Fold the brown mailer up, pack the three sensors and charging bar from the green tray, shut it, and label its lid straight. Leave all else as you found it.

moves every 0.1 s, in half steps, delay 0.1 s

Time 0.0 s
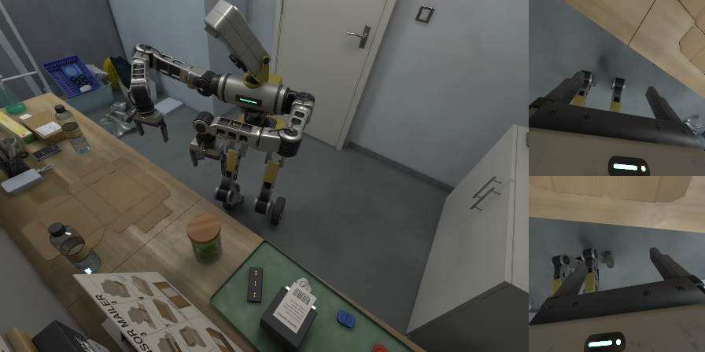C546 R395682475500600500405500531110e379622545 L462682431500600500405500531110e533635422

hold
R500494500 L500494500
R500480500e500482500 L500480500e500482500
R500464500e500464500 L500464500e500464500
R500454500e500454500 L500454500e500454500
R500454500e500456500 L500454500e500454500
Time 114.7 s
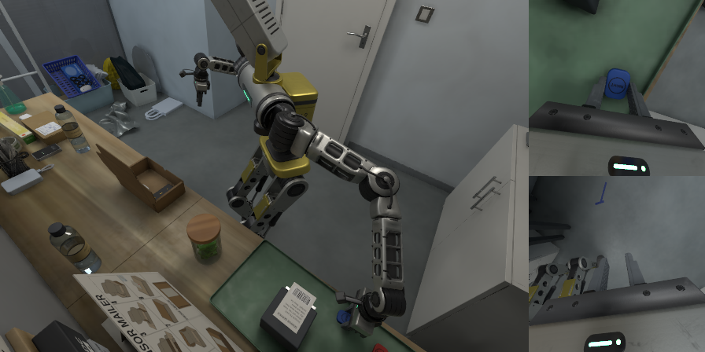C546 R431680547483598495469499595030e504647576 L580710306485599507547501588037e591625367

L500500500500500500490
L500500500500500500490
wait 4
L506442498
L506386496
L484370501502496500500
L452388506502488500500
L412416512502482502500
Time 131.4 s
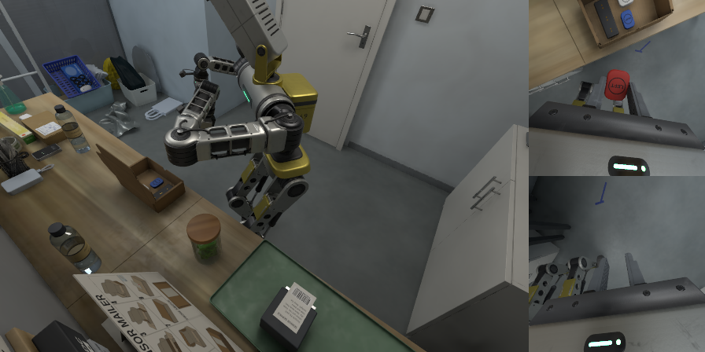C546 R431680547483598495469499595030e504647576 L449662447471595490469500595037e458611380

B500500480
B500500470
R502500502 B500500460
B500500451
L500500502 B500500443
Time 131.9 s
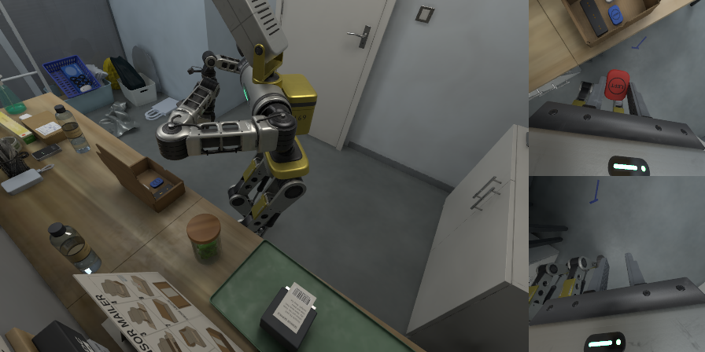C546 R441680556483598497479499598030e514647577 L447662454470595493479500598037e451611386

B500500437
B500500431
B500500426
L500498500500502500500 B500500422
R502500502 B500500420
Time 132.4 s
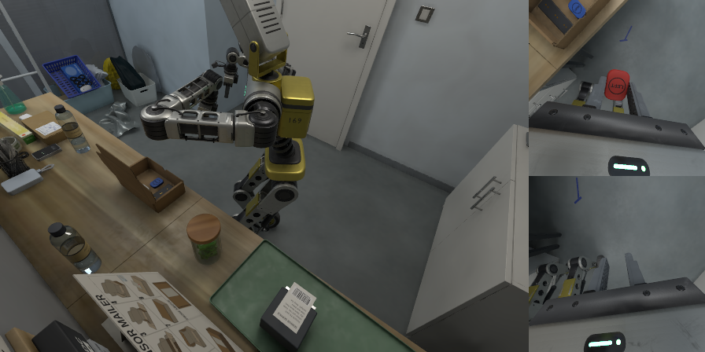C546 R467680574483598501504500600030e542648576 L448662474469595501504500600037e435611406

B500500419
B500500420
B500500422
B500500426
B500500431
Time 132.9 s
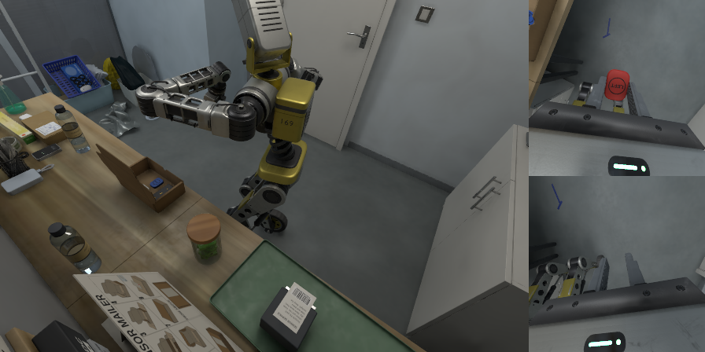C546 R503680586484598506534500594030e576648565 L455662496471595510534500594037e422611434

R498500500 B500500436
B500500443
B500500451
B500500461
B500500470
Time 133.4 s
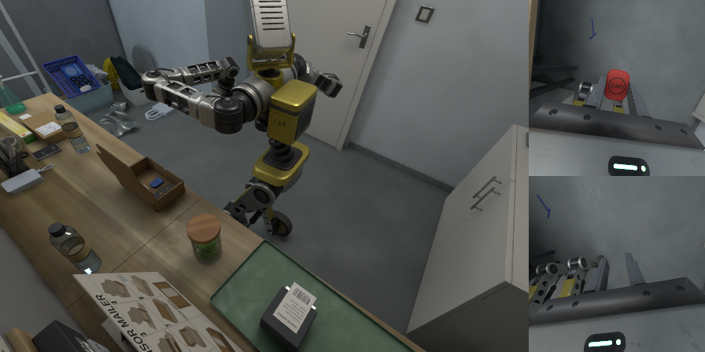C546 R530680587485598510553500585030e598648550 L464662510474595516554500584037e419611458

R498500500 B500500480
L500500498 B500500490
R498500500 L500500498500498500500 B503500498
B512500500
R498500500 B523500500
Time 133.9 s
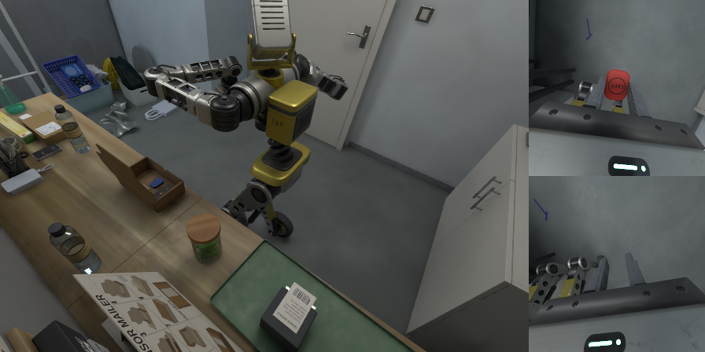C546 R536680587486598511557500582030e603647546 L466662513475595518557500582037e418611465

L496502502 B534500500
B543500500
B551500499
B557500499
B562500499
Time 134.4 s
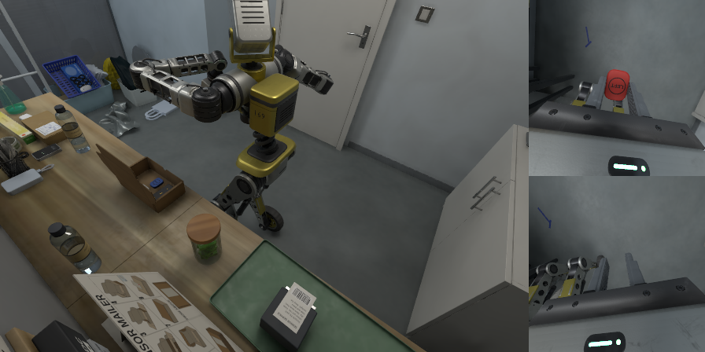C546 R518680599486598511557499582030e587647557 L448662526475595518557500582037e403611476

B566500500
B568500500
B567500499
B565500499
B561500500
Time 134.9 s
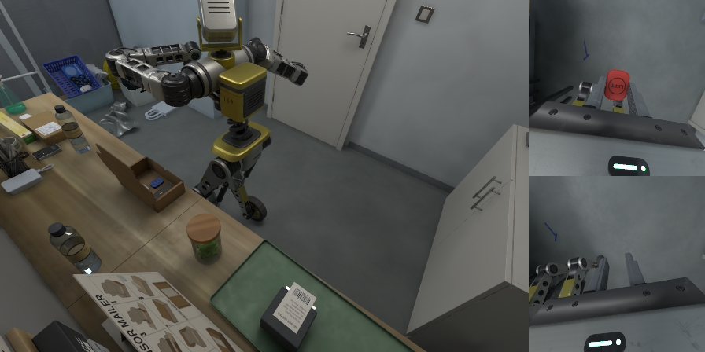C546 R489680620486598510558499582030e559647577 L418662547475595518558500582037e374611497

B556500500
B549500499
B540500499
B530500500
B520500500
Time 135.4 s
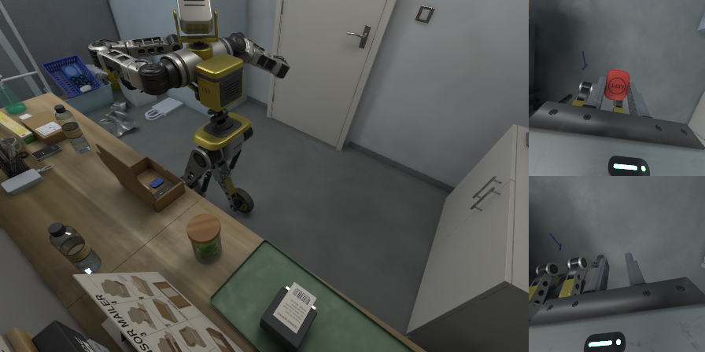C546 R467680636486599510558499582030e535647594 L397662562475595517558500582037e350611514

B510500500
B503500503
B500500508
B499500516
B500500524
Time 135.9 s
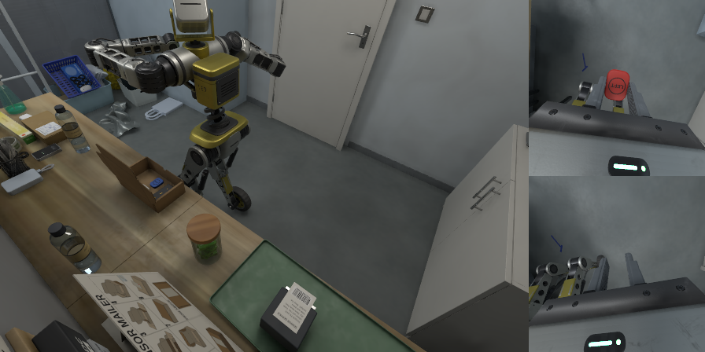C546 R462680638486598510556499583030e530647598 L393662564474595517556500583037e346611516

R498500500 B501500532
B501500539
B500500546
B500500552
L500500498 B500500558
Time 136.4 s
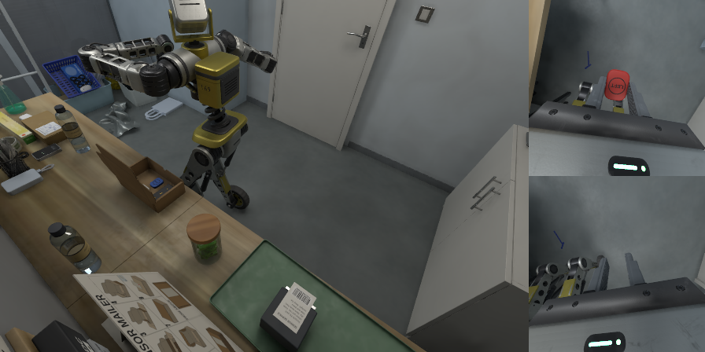C546 R444680639485598508544499590030e518647607 L386662555472595513544500590037e346611503

R498500500 B500500563
B500500568
B500500572
B500500576
B500500579
